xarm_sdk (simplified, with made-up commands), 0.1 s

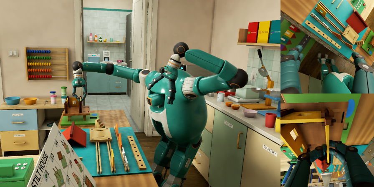R 523 -361 157, 6 34 -94, -94 34 7, 0, tips 0 -7 145, 12 9 146, -12 9 146. L 366 318 316, 30 -23 -92, 16 -94 29, 126, tips 0 75 145, 12 -73 147, -12 -73 147. Base. Camera 1113 1270 578, -54 -81 -21, -84 55 3
right.set_servo_cartesian([523.4, -361.0, 157.4, 176.0, 19.5, -111.1])
right.set_gripper_position(0)
right.move_thumb(0.0, -6.9, 145.2)
right.move_index(11.5, 9.2, 146.2)
right.move_middle(-11.5, 9.1, 146.4)
left.set_servo_cartesian([366.0, 317.9, 316.1, 162.5, -14.4, 14.3])
left.set_gripper_position(850)
left.move_thumb(0.0, 75.0, 145.0)
left.move_index(11.5, -72.8, 146.9)
left.move_middle(-11.5, -73.3, 146.7)
base.move(0.0, 0.0, 0.0)

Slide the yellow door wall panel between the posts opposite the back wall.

right.set_servo_cartesian([523.6, -361.0, 150.9, 176.1, 19.6, -111.2])
right.move_thumb(0.0, 14.2, 133.2)
right.move_index(11.5, -8.6, 137.3)
right.move_middle(-11.5, -8.0, 138.2)
left.set_servo_cartesian([366.0, 318.3, 316.4, 162.5, -14.4, 14.4])
left.move_thumb(0.0, 74.9, 145.1)
left.move_index(11.5, -73.8, 146.9)
left.move_middle(-11.5, -74.2, 146.8)
base.move(0.0, 0.1, 0.0)
